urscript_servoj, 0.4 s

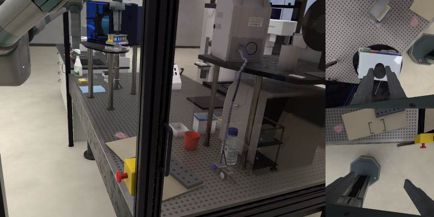R joints 126 50 -81 131 -48 101 -93, 359 -218 1446, 0 0 -100, 0 -100 0, 128. L joints 132 63 -114 71 103 -109 -24, 568 607 1437, 1 -1 -100, -51 -86 0, 30. Torso joints 927. Base. Camera 424 -1330 1597, 23 91 -34, 97 -22 7
servoj([2.1956, 0.8676, -1.4134, 2.2824, -0.8407, 1.7550, -1.6226]) # right
rq_move(0) # right
servoj([2.3032, 1.0988, -1.9882, 1.2322, 1.7968, -1.8979, -0.4257]) # left
rq_move(195) # left
set_torso([0.927])
set_base([0.000, 0.000, 0.0000])

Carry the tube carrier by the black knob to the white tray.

servoj([2.1965, 0.8697, -1.4126, 2.2827, -0.8389, 1.7560, -1.6235]) # right
servoj([2.2963, 1.0951, -2.0065, 1.2055, 1.7880, -1.8785, -0.4564]) # left
rq_move(255) # left
set_base([0.000, 0.000, 0.0004])
